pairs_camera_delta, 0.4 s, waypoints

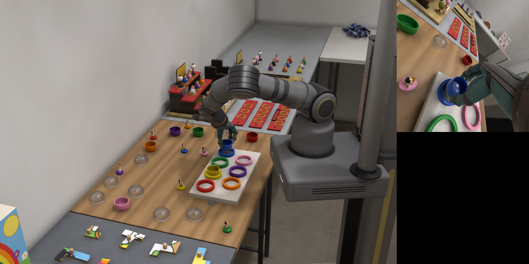R 106 40 1788, 4 88 47, 67 -37 65, 41, tips 13 11 104, 18 66 105, 3 65 105. Base. Camera 936, -3 -88 -46

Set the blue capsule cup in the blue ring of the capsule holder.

position x=+1 y=+8 z=+4 rotation rx=-3.2 ry=+1.7 rz=-3.0 grip=-14 thumb thumb_x=+1 thumb_y=+14 thumb_z=-2 index index_x=-1 index_y=-9 index_z=-2 middle middle_x=+0 middle_y=-5 middle_z=-1 | base forward=+0 left=+0 turn_left=+0.0
